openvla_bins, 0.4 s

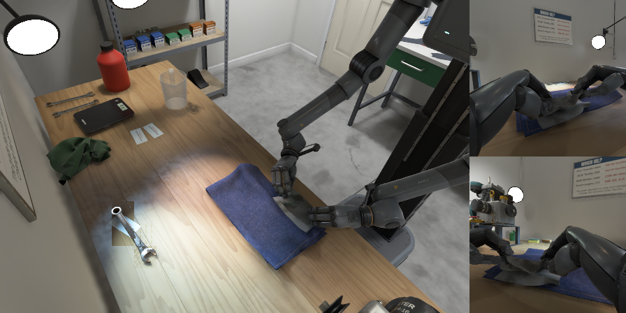R 179 121 976, 6 98 -17, -65 -9 -75, 0, tips 12 41 123, 24 51 125, 6 52 125, -13 47 121. L 251 180 933, -75 15 64, 66 8 75, 0, tips 15 -48 120, 24 -54 124, 6 -57 125, -13 -50 121. Base. Camera 829, 3 -70 -71

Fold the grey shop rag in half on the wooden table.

125 129 127 127 128 126 0 126 119 135 129 136 132 128 133 130 128 132 128 126 129 127 127 127 129 0 126 136 134 129 123 131 128 125 130 128 125 128 128 128 128
